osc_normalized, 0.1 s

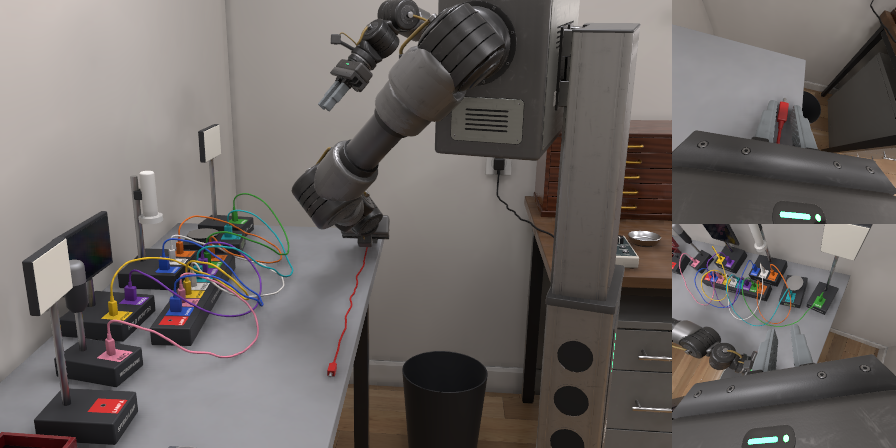R 539 -270 341, 46 54 -71, 76 -65 0, 20. L 425 -256 18, 23 -79 -57, -96 -28 0, 21. Base. Camera -231 1382 625, 39 -87 -31, -91 -41 -2

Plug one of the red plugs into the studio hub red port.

[0.000, 0.000, 0.000, 0.000, 0.000, 0.000, 0.64, 0.000, 0.000, 0.000, 0.000, 0.000, 0.000, 0.98, 0.000, 0.000, 0.000]
